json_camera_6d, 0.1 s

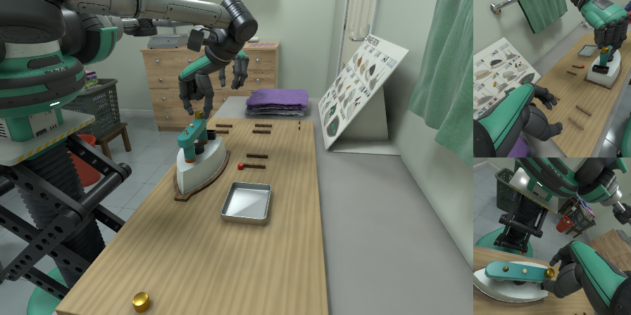R -91 -108 639, 1 86 51, -84 -27 48, 17, tips 15 25 124, 15 69 126, 7 43 69, -10 41 64, -21 39 58. L -23 -235 865, -13 95 29, -75 -29 60, 36, tips 15 -21 125, 24 -73 126, 7 -72 126, -10 -40 66, -21 -39 59. Base. Camera 364, -4 -88 -48
{"right": {"position": [-0.091, -0.108, 0.639], "rotation": [-0.549, 0.428, -0.718, -0.836, -0.270, 0.478], "gripper": 0.017, "thumb": [0.015, 0.025, 0.124], "index": [0.015, 0.069, 0.126], "middle": [0.007, 0.043, 0.069], "ring": [-0.010, 0.041, 0.064], "little": [-0.021, 0.039, 0.058]}, "left": {"position": [-0.023, -0.235, 0.865], "rotation": [-0.654, 0.139, -0.743, -0.745, -0.288, 0.602], "gripper": 0.036, "thumb": [0.015, -0.021, 0.125], "index": [0.024, -0.073, 0.126], "middle": [0.007, -0.072, 0.126], "ring": [-0.010, -0.040, 0.066], "little": [-0.021, -0.039, 0.059]}, "base": [0.000, 0.000, 0.000]}

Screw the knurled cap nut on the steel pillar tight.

{"right": {"position": [-0.092, -0.108, 0.639], "rotation": [-0.067, 0.488, -0.870, -0.998, -0.032, 0.059], "gripper": 0.016, "thumb": [0.015, 0.025, 0.124], "index": [0.015, 0.068, 0.126], "middle": [0.007, 0.042, 0.072], "ring": [-0.010, 0.041, 0.065], "little": [-0.021, 0.039, 0.060]}, "left": {"position": [-0.023, -0.235, 0.865], "rotation": [-0.654, 0.138, -0.744, -0.745, -0.287, 0.602], "gripper": 0.036, "thumb": [0.015, -0.021, 0.125], "index": [0.024, -0.073, 0.125], "middle": [0.007, -0.072, 0.126], "ring": [-0.010, -0.040, 0.066], "little": [-0.021, -0.039, 0.060]}, "base": [0.000, 0.000, 0.000]}
